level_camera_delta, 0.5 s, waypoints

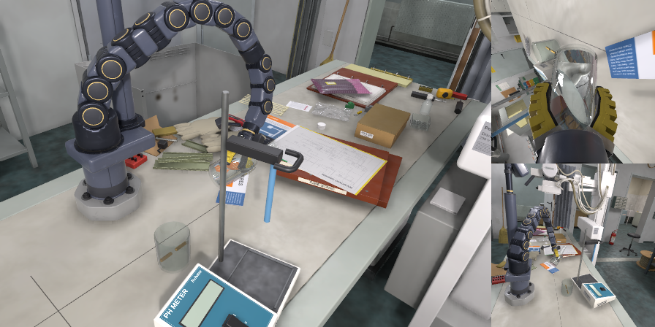R 4 532 763, -35 65 -68, 48 74 47, 61. Camera 656, 3 57 82, 100 -6 0

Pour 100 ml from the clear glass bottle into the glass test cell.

R397510428485528519490
